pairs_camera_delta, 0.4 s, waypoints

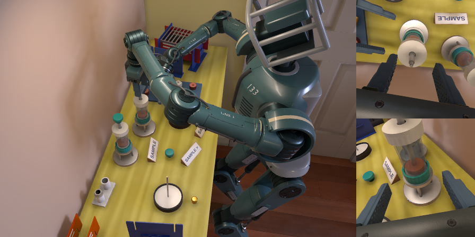R -112 -85 1367, -41 88 -24, -89 -33 31, 78. L -137 -113 1228, 0 67 74, -29 71 -64, 54. Base. Camera 1075, 0 -67 -74

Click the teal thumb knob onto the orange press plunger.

R: position x=+13 y=-28 z=+4 rotation rx=-0.1 ry=-0.1 rz=-0.1 | L: position x=+43 y=+54 z=-23 rotation rx=+0.0 ry=-0.3 rz=-0.6 grip=-4 | base forward=+0 left=+0 turn_left=+0.0
